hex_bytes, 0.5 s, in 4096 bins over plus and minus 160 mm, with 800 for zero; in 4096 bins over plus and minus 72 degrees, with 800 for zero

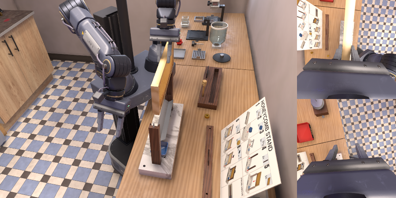R -172 598 525, -22 91 -36, -93 -9 35, 58. L 29 507 803, -9 93 -35, -97 0 23, 26. Base. Camera 981, -4 66 75, 100 6 0

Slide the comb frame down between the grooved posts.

7FC8007FB80080080079780C85297D800800800DB3800800800
